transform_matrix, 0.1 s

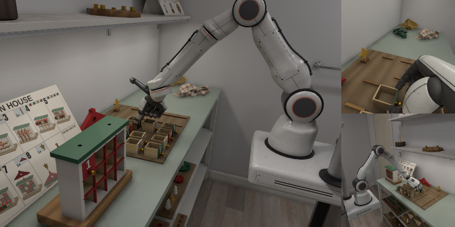R 709 -106 917, 47 0 -88, 2 -100 1, 26, tips 21 34 177, 21 99 178, 9 62 105, -14 57 93, -30 55 84. Base. Camera 232 948 1427, 27 -88 -38, -94 -32 7
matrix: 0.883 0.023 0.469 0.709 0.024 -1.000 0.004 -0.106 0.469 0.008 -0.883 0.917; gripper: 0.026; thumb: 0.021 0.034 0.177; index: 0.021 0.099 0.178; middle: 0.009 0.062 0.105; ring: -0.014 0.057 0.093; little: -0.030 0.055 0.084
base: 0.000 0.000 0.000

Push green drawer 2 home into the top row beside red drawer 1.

gripper: 0.009; thumb: 0.022 0.048 0.174; index: 0.023 0.086 0.175; middle: 0.009 0.061 0.100; ring: -0.014 0.057 0.090; little: -0.029 0.056 0.080
